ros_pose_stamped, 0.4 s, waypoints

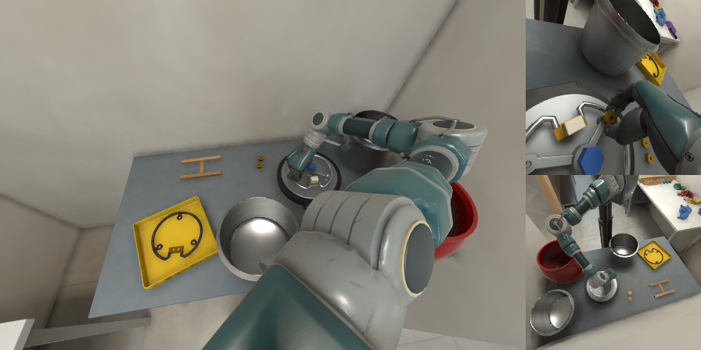R 278 -463 104, 0 0 -100, 8 100 0, 18, tips 14 29 124, 24 63 125, 5 62 124, -10 43 56, -22 42 51. Base. Head -48 56. Camera 99 -59 733, 37 -41 -83, -74 -67 0
pose: {position: {x: 0.2783, y: -0.4634, z: 0.1036}, orientation: {x: 0.038, y: 0.999, z: -0.002, w: 0.003}}
gripper: {position: 0.0184}
thumb: {thumb_x: 0.0136, thumb_y: 0.0292, thumb_z: 0.1240}
index: {index_x: 0.0236, index_y: 0.0630, index_z: 0.1250}
middle: {middle_x: 0.0055, middle_y: 0.0621, middle_z: 0.1239}
ring: {ring_x: -0.0099, ring_y: 0.0428, ring_z: 0.0556}
little: {little_x: -0.0219, little_y: 0.0416, little_z: 0.0508}
base: {forward: 0.0000, left: 0.0000, turn_left: 0.000}
head: {pan: -0.838, tilt: 0.976}

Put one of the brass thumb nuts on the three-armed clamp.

pose: {position: {x: 0.2731, y: -0.4629, z: 0.1023}, orientation: {x: 0.494, y: 0.870, z: -0.003, w: -0.001}}
gripper: {position: 0.0034}
thumb: {thumb_x: 0.0173, thumb_y: 0.0497, thumb_z: 0.1174}
index: {index_x: 0.0217, index_y: 0.0514, index_z: 0.1213}
middle: {middle_x: 0.0055, middle_y: 0.0563, middle_z: 0.1215}
ring: {ring_x: -0.0100, ring_y: 0.0430, ring_z: 0.0553}
little: {little_x: -0.0215, little_y: 0.0416, little_z: 0.0508}
head: {pan: -0.837, tilt: 0.976}
